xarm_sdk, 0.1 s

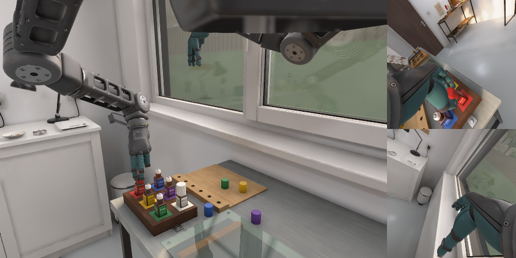R 672 -45 421, 0 0 -100, 100 1 0, 96, tips 15 -12 123, 21 106 124, 4 106 125, -13 107 122. L 406 224 99, 0 0 -100, 100 1 0, 29, tips 13 -26 123, 23 -66 124, 7 -73 125, -10 -42 58. Camera -325 234 432, 93 -25 -27, -26 -96 -3
right.set_servo_cartesian([671.8, -44.8, 420.6, -179.8, 0.0, 90.5])
right.set_gripper_position(850)
right.move_thumb(15.0, -12.0, 123.1)
right.move_index(21.1, 105.7, 124.2)
right.move_middle(4.0, 106.3, 125.3)
right.move_ring(-12.5, 106.7, 121.6)
left.set_servo_cartesian([406.5, 223.5, 98.7, 180.0, -0.2, 90.6])
left.set_gripper_position(253)
left.move_thumb(12.8, -26.0, 123.3)
left.move_index(23.5, -66.4, 124.1)
left.move_middle(6.7, -72.6, 124.9)
left.move_ring(-10.2, -42.0, 57.7)

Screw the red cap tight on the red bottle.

right.set_servo_cartesian([671.8, -44.7, 420.5, -179.8, 0.0, 90.4])
left.set_servo_cartesian([406.4, 224.3, 98.7, 180.0, 0.3, 121.6])
left.set_gripper_position(307)
left.move_thumb(14.2, -23.3, 123.9)
left.move_index(23.3, -73.7, 125.2)
left.move_middle(6.7, -70.6, 124.9)
left.move_ring(-10.2, -41.0, 62.7)
